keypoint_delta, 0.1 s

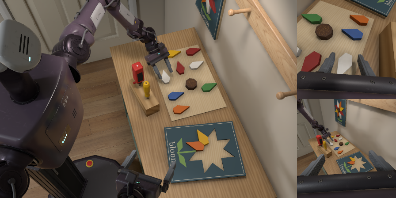R -21 853 312, 37 39 84, 93 -14 -35, 110. L 34 1278 921, 41 71 -58, -82 0 -57, 56. Base. Camera 1340, -3 86 52, 100 4 0

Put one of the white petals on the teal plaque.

R500500500 L500503500 B500500500
